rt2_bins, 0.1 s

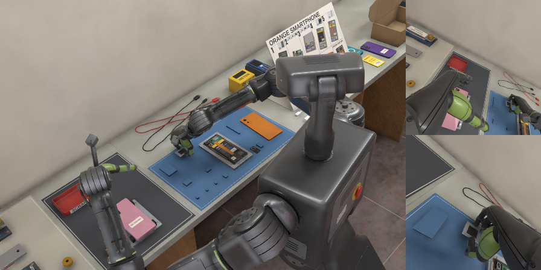R 590 -134 10, 0 0 -100, 99 -17 0, 15, tips 17 25 107, 17 67 108, 6 43 68, -10 40 61, -21 40 55. L 541 192 228, 3 -83 -56, -88 -29 38, 96, tips 15 12 123, 21 -106 124, 4 -106 125, -13 -107 122, -28 -104 102. Base. Camera -269 730 1148, 49 -57 -66, -80 -60 -8

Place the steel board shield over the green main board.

0 128 128 129 128 128 128 255 128 128 128 128 128 128 128 128 128 128 128 128 128 128 128 128 128 128 128 128 128 0 128 128 128 128 128 128 128 128 128 128 128 128 128 128 128 128 128 128
